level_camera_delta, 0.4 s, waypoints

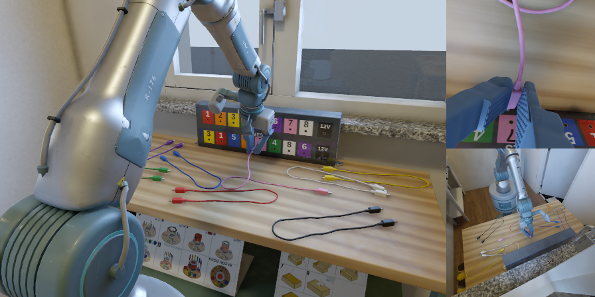R 76 392 885, 4 94 34, -86 -14 49, 10. Base. Camera 460, -1 40 91, 100 3 0

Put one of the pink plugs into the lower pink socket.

R506524539500484499490 B500500500
